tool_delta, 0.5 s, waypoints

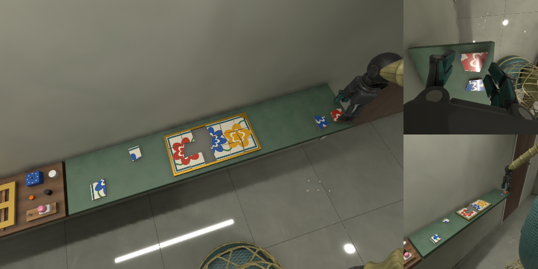R 512 803 464, -1 100 0, -6 0 -100, 72. Base. Camera 856, -3 91 41, 100 4 0

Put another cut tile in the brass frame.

R503499533500501500500 B500500500
